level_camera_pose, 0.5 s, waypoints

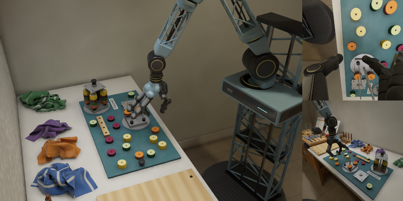R 18 958 1370, -1 100 0, -95 -1 -32, 53, tips 0 -39 176, 30 122 159, 0 37 178, -30 124 157. Camera 1104, 0 55 84, 100 0 0
R505740592499600500405499468053t500500500i500500500m500500500r500500500

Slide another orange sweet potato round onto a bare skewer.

R505764593499600499409499459052t500501500i500503497
